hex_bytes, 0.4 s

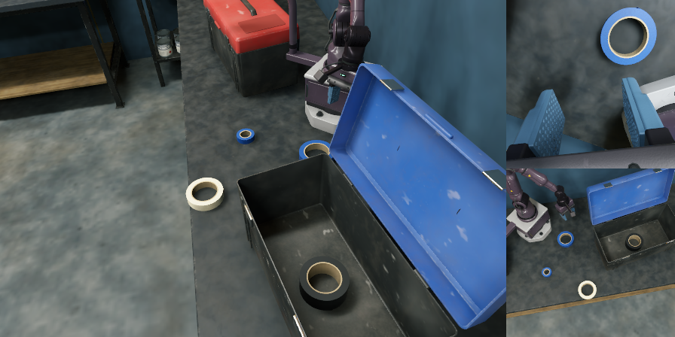R 196 651 890, -13 98 -14, -68 2 73, 56. Camera 889, -6 70 71, 100 8 0

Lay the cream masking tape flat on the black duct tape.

B30A01900755A84A03677
